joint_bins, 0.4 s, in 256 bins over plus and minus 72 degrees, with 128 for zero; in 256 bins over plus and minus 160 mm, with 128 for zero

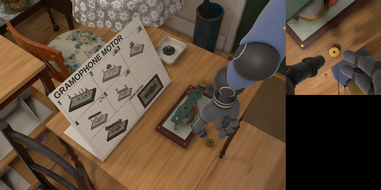R joints 128 21 -110 133 -62 22 -35, 509 -6 88, 0 0 -100, -55 -83 0, 31, tips 0 -27 177, 15 26 178, -15 26 178. Torso joints 485. Base. Camera 361 431 882, 42 -40 -81, -73 -69 -4

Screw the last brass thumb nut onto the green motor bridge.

125 127 126 128 128 124 122 53 128 128 128 128 128 128 128 128 128 128 128 128 128
